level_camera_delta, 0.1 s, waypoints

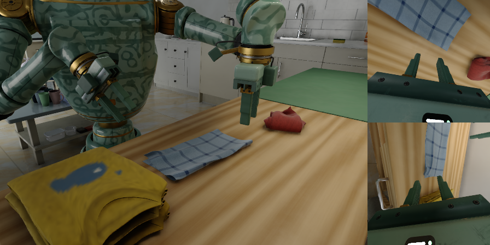R -138 201 550, 66 70 -27, 65 -71 -27, 40. L 149 197 520, 2 100 4, 51 -4 86, 40. Base. Camera 1083, 0 38 92, 100 -1 0

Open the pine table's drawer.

R501500500501501501500 L500501500499498500500 B477501434
